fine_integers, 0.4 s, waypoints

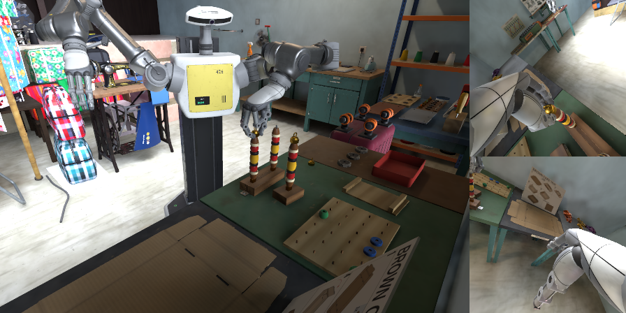R 424 -473 1079, 0 0 -100, 100 0 0, 104, tips 9 -10 133, 25 112 135, 7 113 135, -11 113 131. L 659 -13 1004, 1 1 -100, -16 99 1, 17, tips 16 -34 134, 26 -68 135, 7 -66 135, -11 -46 61. Base. Camera 1363 -344 1305, -84 32 -44, 35 94 1
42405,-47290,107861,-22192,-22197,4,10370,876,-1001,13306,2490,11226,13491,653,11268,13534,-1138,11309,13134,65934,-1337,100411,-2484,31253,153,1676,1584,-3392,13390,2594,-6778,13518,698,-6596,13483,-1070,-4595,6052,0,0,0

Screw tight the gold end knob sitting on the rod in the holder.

42337,-47323,107857,-22195,-22205,5,10370,877,-993,13308,2491,11221,13493,655,11266,13535,-1140,11305,13136,65786,-1356,100438,9965,29798,-42,259,1676,-4657,13109,2474,-6088,13310,672,-6200,13281,-1066,-4503,6108,-75,-8,2
